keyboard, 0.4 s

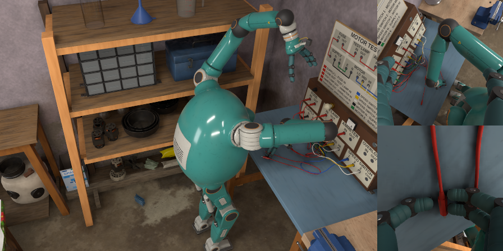R 463 1349 1300, -21 98 5, -51 -6 -86, 18, tips 0 -18 129, 12 17 130, -12 17 131. L 484 738 1198, 42 85 -32, -74 11 -67, 126, tips 0 75 145, 12 -74 147, -12 -74 147. Base. Camera 1350, 0 66 75, 100 0 0

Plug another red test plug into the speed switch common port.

R> x12 thumb 0 5 -1 index 0 -5 -1 middle 0 -6 0
